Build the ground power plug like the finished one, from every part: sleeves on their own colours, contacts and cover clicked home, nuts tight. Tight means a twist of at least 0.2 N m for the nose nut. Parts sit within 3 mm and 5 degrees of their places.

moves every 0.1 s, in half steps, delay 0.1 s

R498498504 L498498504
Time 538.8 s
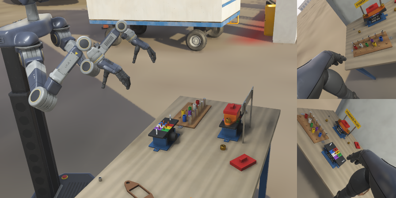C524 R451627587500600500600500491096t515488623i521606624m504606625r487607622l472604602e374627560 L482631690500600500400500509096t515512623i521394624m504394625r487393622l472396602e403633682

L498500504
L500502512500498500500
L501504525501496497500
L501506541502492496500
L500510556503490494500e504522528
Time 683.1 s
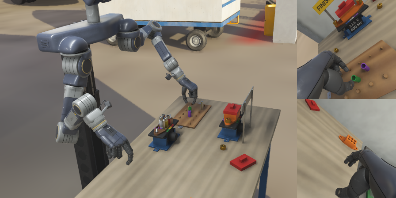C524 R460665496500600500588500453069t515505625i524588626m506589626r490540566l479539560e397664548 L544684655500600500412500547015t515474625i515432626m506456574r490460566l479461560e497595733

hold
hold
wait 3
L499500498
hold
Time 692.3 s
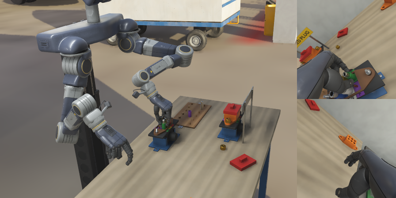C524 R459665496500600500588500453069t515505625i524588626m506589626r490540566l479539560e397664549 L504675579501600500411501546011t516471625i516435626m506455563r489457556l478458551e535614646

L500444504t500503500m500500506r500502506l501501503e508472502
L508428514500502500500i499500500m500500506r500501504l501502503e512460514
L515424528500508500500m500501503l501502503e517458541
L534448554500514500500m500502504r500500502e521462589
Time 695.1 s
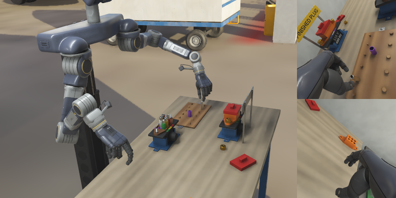C524 R459665496500600500588500453069t515505625i524588626m506589626r490540566l479539560e397664549 L562683663501600500470500596016t516475625i515432626m507456574r490460566l478461560e497608731

hold
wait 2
L496496497
hold
hold
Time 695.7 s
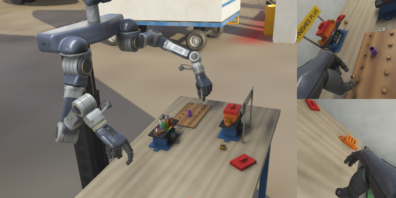C524 R460665496500600500588500453069t515505625i524588626m506589626r490540566l479539560e397664548 L562683663501600500470500595016t516475625i515432626m507456574r490460566l478461560e497608731

L498512501
L498526501
L498530501
L498526501
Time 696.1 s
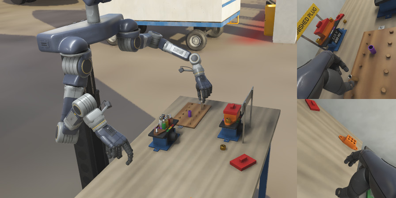C524 R459665496500600500588500453069t515505625i524588626m506589626r490540566l479539560e397664548 L562687663501600500470501595016t516475625i515432626m507456574r490460566l478461560e497610731

L497516499
hold
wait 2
Lt499493500i500506500
hold
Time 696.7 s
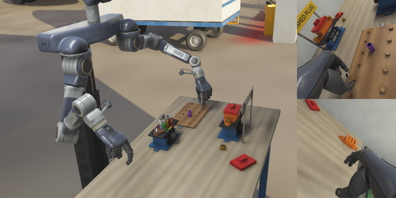C524 R459665496500600500588500453069t515505625i524588626m506589626r490540566l479539560e397664548 L562690663501600500470500595016t516475625i515432626m507456574r490460566l478461560e497613730

Lt500493500i501506500
Lt500493499i501506500
Lt500494499i501506500
Lt500494500i501506500
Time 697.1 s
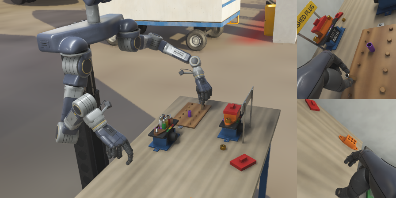C524 R460665496500600500588500453069t515505625i524588626m506589626r490540566l479539560e397664548 L562690663501600500470500595003t515467625i516440626m507456574r490460566l478461560e497613730

Lt500496499i500505498
Lt501492497i501508496m500500498r500500498l501500498
Lt502488495i502512495m500500497r500500497
Li502511496m500500497r500500497l501499497
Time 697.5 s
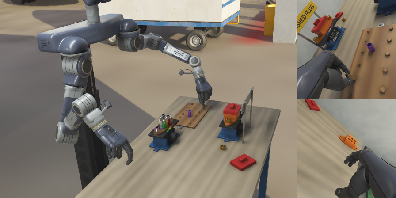C524 R459665496500600500588500453069t515505625i524588626m506589626r490540566l479539560e397664548 L562690663501600500470500595001t515465625i516442626m507456574r490460566l478461559e497613730

L498484501t501492498i501507498m500500497r500500497
L497456499t500496499i500504499m500500497r500500497l500500498e501470506
L491432491m500500497r500500497l500500498e502454508
L481418481m500500497r500499498l500500498e497442511
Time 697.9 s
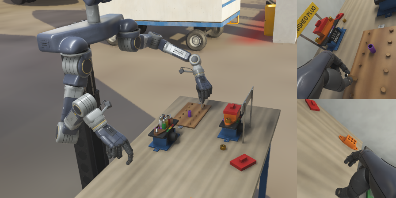C524 R460665496500600500588500453069t515505625i524588626m506589626r490540566l479539560e397664548 L562686663501600500470500595000t515464624i516442625m507456570r490460562l479460556e497610731

L467424461l500499498
L450442438t501494498i501507498r500499499
L440456423t501493498i501508498m500500498r500499499e515448494
L435466419t501492497i501509497r500499498l500499499e528442485
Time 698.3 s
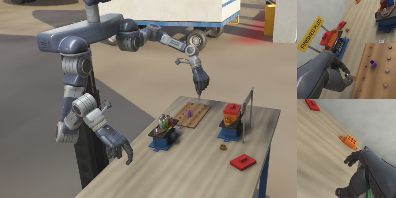C524 R459665496500600500588500453069t515505625i524588626m506589626r490540566l479539560e397664549 L555670654501600500470500595000t515464624i516442626m507456567r490459559l478459554e497598732

L432470416t501491497m500500497l500499498e537446475
L434470415t501494498i501506498r500499498e543442470
L434472415t501495499i501504499m499500500r500499500l501500500e553436455
L432472416m500500502r500500501l501501501e554456453
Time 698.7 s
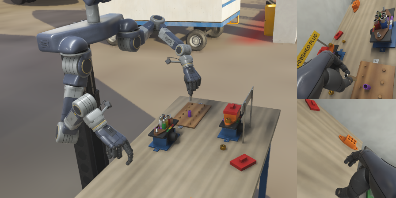C524 R459665496500600500588500453069t515505625i524588626m506589626r490540566l479539560e397664549 L541663636501600500471500596000t515464624i516443625m507456564r490458557l478458552e505585727

L432470416e554488453
L435470417r500501501l500501501
L435472417
L432472416
